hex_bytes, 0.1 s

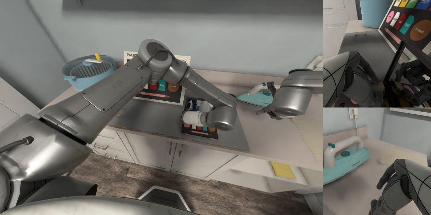R 517 418 351, 0 89 45, 100 1 -2, 14, tips 16 29 122, 18 72 123, 7 47 80, -11 43 71. L 149 496 385, 9 84 53, 99 -1 -15, 10, tips 17 -32 122, 18 -69 124, 7 -48 73, -11 -45 64. Base. Head 11 47. Camera 529, 0 73 68, 100 0 0

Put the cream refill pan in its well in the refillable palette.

800800800800800800DCB8008008008008008008008008008008008007F280D819800800800FFF800800800800800800800800800800800800800800800800800
